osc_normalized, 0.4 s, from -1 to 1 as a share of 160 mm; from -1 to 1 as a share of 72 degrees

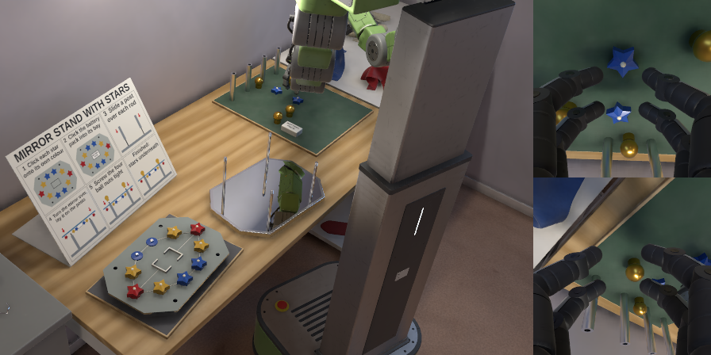R 592 -249 105, 11 24 -97, -91 42 0, 34, tips 18 -25 146, 18 25 146, -18 25 147, -18 -25 147. L 513 -126 71, 9 4 -99, -34 94 0, 34, tips 19 25 147, 18 -25 146, -18 -25 146, -18 25 147. Base. Camera -880 1054 1172, 61 -48 -64, -56 -82 8

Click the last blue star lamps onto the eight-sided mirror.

[0.000, 0.000, 0.000, 0.000, 0.000, 0.000, 0.47, 0.000, 0.000, 0.000, 0.000, 0.000, 0.000, 0.000, 0.000, 0.000, 0.000, 0.000, 0.000, -0.004, 0.003, -0.235, -0.004, -0.002, 0.000, 0.47, 0.000, 0.000, 0.000, 0.000, 0.000, 0.000, 0.000, 0.000, 0.000, 0.000, 0.000, 0.000, 0.000, 0.000, 0.000]
